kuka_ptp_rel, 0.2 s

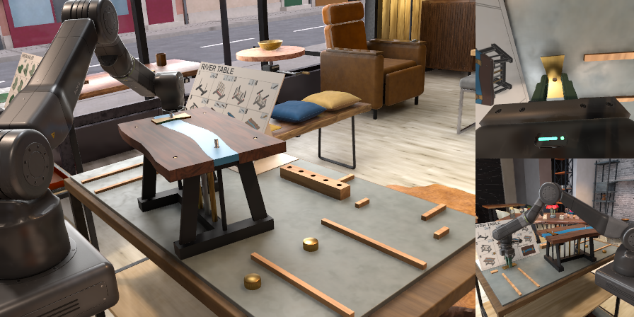R joints -42 70 48 0 63 -50, 614 408 32, 0 0 -100, -100 -3 0, 25. Torso joints 492. Base. Camera -71 -845 532, 55 76 -35, 79 -61 -8

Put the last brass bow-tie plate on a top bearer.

PTP_REL {A1 0.00, A2 -1.34, A3 0.33, A4 0.00, A5 1.01, A6 0.00}
GRIP(0.4)
